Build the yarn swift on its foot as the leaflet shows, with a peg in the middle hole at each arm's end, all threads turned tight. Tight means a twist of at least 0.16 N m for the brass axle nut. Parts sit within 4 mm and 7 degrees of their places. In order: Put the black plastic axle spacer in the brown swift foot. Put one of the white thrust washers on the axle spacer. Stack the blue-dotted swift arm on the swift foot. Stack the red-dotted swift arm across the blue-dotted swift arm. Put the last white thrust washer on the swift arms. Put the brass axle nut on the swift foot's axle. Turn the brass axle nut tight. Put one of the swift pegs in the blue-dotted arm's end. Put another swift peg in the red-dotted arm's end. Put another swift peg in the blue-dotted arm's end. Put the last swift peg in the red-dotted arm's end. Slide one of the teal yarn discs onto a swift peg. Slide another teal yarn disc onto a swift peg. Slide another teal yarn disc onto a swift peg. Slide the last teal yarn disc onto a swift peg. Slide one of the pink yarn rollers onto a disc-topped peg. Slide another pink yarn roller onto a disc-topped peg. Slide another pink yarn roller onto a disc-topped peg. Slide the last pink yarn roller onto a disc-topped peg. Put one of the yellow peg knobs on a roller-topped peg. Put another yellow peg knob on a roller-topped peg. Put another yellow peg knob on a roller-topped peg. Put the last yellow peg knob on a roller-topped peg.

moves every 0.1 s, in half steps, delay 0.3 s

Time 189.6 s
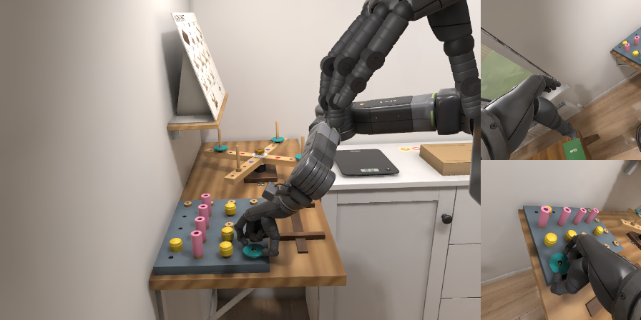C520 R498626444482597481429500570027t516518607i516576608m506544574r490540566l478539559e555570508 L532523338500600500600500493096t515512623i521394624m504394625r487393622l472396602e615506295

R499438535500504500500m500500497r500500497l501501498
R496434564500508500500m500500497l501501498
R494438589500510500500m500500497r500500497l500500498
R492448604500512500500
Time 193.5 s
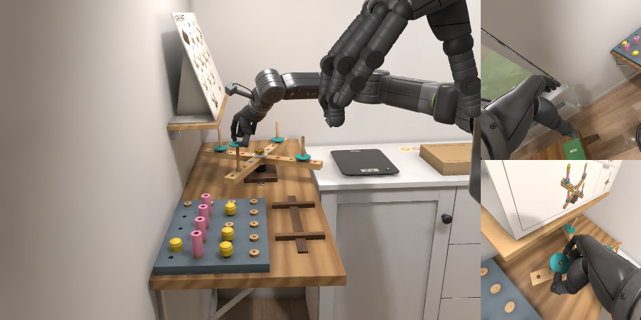C520 R489596538476596491465500594027t516519607i516577608m506545563r490542556l478542551e586556541 L532523338500600500600500493096t515512623i521394624m504394625r487393622l472396602e615506295

hold
R500498500
hold
R500508500
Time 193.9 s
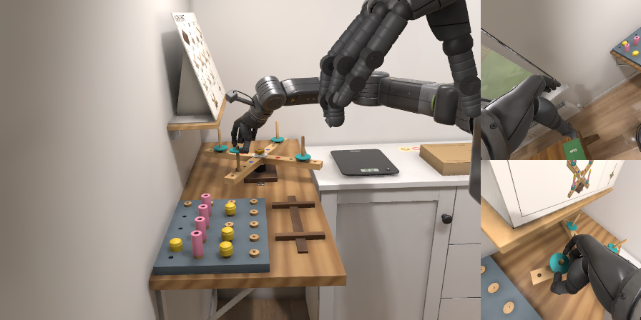C520 R489599538475596491465500594027t516519607i516577608m506545563r490542556l478542551e586557541 L532523339500600500600500493096t515512623i521394624m504394625r487393622l472396602e615506295

R502526499
R502544499t499506498r500501500
R500554500
R500550500
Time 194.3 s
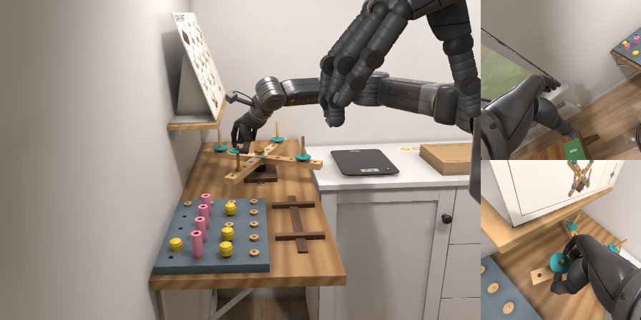C520 R489600538475596491465500594027t516519607i516577608m506545563r490542556l478542551e586557541 L532523338500600500600500493096t515512623i521394624m504394625r487393622l472396602e615506295

R500542500
R502526499t500503499i501496499
Rt501500500i500499500
R502498499t500499500i500501500
